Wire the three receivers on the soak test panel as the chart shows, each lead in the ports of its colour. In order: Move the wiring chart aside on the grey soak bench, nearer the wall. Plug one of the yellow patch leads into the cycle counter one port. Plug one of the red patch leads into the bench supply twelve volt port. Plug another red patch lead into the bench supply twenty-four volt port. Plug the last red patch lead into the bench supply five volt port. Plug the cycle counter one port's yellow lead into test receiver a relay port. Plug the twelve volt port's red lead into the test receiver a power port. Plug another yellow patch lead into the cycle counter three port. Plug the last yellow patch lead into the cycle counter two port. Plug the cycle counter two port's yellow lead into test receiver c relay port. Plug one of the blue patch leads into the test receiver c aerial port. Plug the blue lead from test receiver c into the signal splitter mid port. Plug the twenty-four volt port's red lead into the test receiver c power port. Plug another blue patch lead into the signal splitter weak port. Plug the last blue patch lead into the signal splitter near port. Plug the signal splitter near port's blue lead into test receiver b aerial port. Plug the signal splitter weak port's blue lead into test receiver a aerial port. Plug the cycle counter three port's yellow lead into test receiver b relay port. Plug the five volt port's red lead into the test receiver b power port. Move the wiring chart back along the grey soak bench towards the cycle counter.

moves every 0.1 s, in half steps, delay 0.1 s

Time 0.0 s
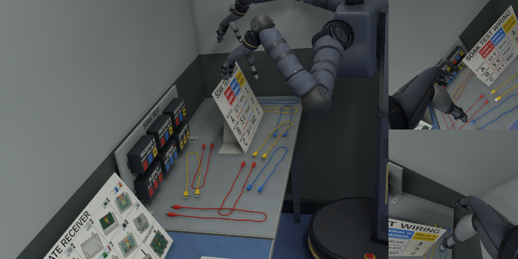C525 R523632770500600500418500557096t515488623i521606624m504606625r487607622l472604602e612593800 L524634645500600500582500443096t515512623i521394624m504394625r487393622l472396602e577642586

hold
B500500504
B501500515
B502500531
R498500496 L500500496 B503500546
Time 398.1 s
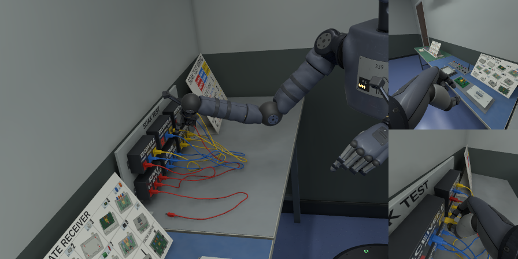C525 R455688667451586515529500596002t514534624i516558625m507545563r490543556l478542551e546675643 L562636476439575527560521577011t515472624i515435626m506457574r490460566l478461559e638679491

R492500500
Rt505522491
hold
hold
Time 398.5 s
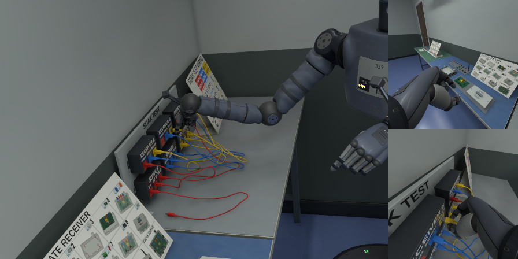C525 R454688667451586515529500596002t514535624i516558625m507545563r490543556l478542551e546674643 L563636476439575527560521577011t515472624i515435626m506457574r490460566l478461559e638679491

R492502500498506500500t505526488i505473487
R490502498498512500500t506528488i506472486
R488502496498514500500
R488500498500512500500i506471486
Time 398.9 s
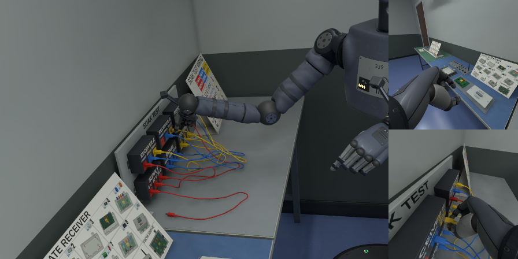C525 R453688667452586517534501594002t515535624i516558625m507545563r490543556l478542551e545673642 L562636476439575527560521577011t515472624i515435626m506457574r490460566l478461559e638679491

R486502501500510500500
R484502503498506502500
R484502505498500502500
hold
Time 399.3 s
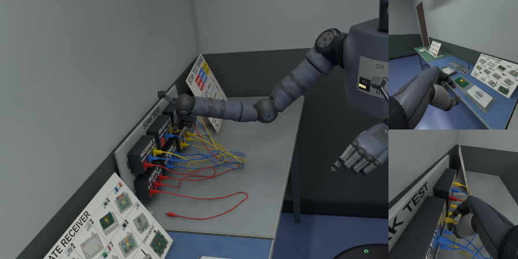C525 R453688667453586520540501592001t514535623i516559625m507545563r490543556l478542551e542670640 L563636476439575527560521577011t515472624i515435626m506457574r490460566l478461559e638679491

R484502503500502500500
R484502501500510500500
R484504499500512502500
R486508501
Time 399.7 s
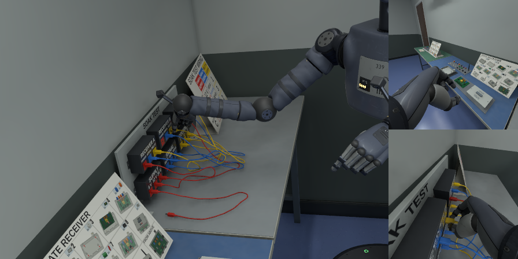C525 R452688667454586521544502590001t513536623i516559625m507545563r490543556l478542551e540668639 L563636476439575527560521577011t515472624i515435626m506457574r490460566l478461559e638679491

R490506504500494500500t509527488
R490506506500484500500
R490504506500490500500
R488504502500502502500
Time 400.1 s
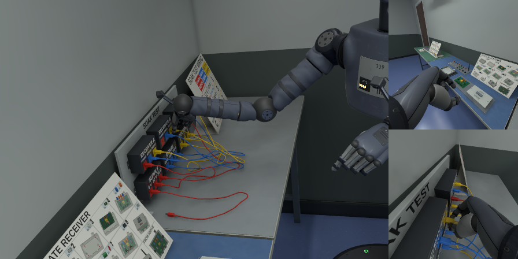C525 R451688667453586519540501592001t513536623i516559625m507545563r490543556l478542551e541668640 L563636476439575527560521577011t515472624i515435626m506457574r490460566l478461559e638679491

hold
hold
hold
R498502500t510526488i506471486
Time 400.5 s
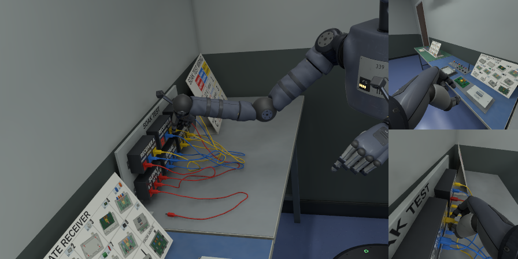C525 R451688667453586521542502591001t513536623i516559626m507545563r490543556l478542551e540668640 L563636476439575527560521577011t515472624i515435626m506457574r490460566l478461559e638679491

R506502498
hold
R500500500t506521492i504477490
R498500500t501507498i501492498
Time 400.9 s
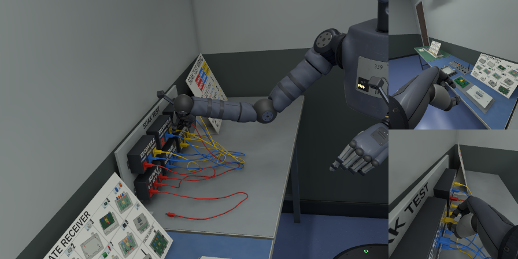C525 R452688667452585520542502591001t515536623i516559625m507545563r490543556l478542551e541669640 L562636476439575527560521577011t515472624i515435626m506457574r490460566l478461559e638679491

Rt499499500i499501500
Rt499498500i498502500
Rt500497500i499503499
Rt500496500i499503499
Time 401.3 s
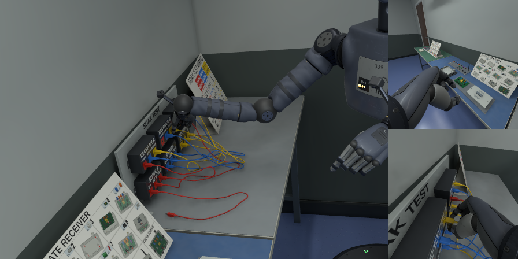C525 R452688667452586520542502591005t514533624i516562626m507545563r490543556l478542551e541669640 L562636476439575527560521577011t515472624i515435626m506457574r490460566l478461559e638679491

Rt500494500i499505499m500499505r500499502l500498504
Rm500499504r500498506l500499503
Ri500502500m499499507r500499504l501498506
Rt501499501l501499504
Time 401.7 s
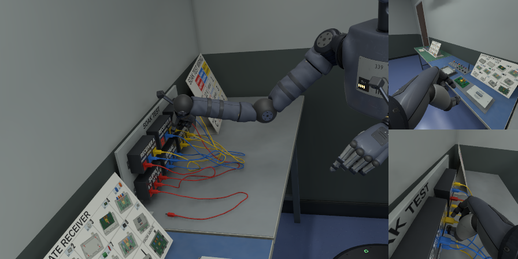C525 R452688667452586520542502591013t514528624i515567625m507544567r490541560l478540554e541669640 L562636476439575527560521577011t515472624i515435626m506457574r490460566l478461559e638679491

Rm499501504r500500502l500500503
Rm500501503l500500502
Rm500500502r500500502
R502496500m500500502r500500502
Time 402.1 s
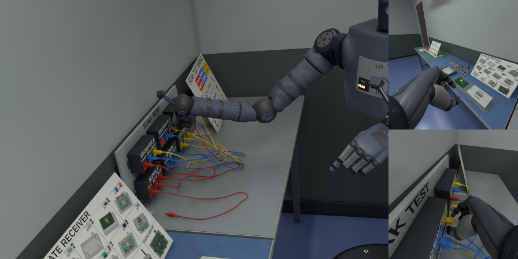C525 R452688667452586520542502591013t515527625i515567625m506544572r490541563l478539558e541669640 L562636476439575527560521577011t515472624i515435626m506457574r490460566l478461559e638679491

R510482498500496500500m500500502r500500502l501500501
R518466495500492500500m500500502r500500502
R522456493502480500500
R524452493504470500500r500499501
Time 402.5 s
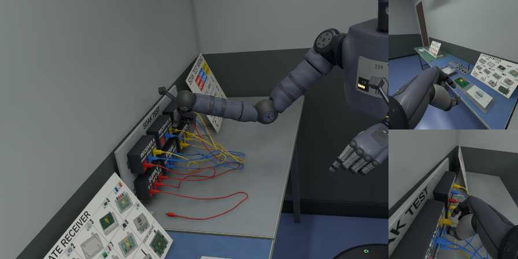C525 R454683666451586518538502593013t515527625i515567625m506544574r490541565l479539559e542670640 L562636476439575527560521577011t515472624i515435626m506457574r490460566l478461559e638679491

R526454489506464502500r500499501
R527458481506462502500e529528531
R527462475504462502500
R527464471504464502500
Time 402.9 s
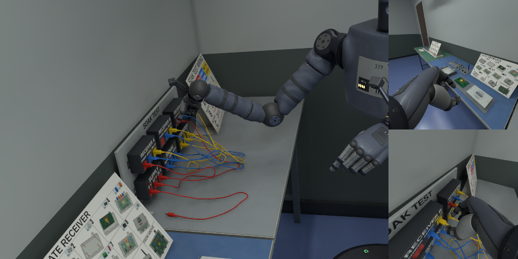C525 R459674662447584508512498599013t515527625i515567625m506544574r490540566l479539559e548677645 L562636476439575527560521577011t515472624i515435626m506457574r490460566l478461559e638679491

R527468465504464504500
R527472463504462504500
R527474463504462502500
R525476463502464502500
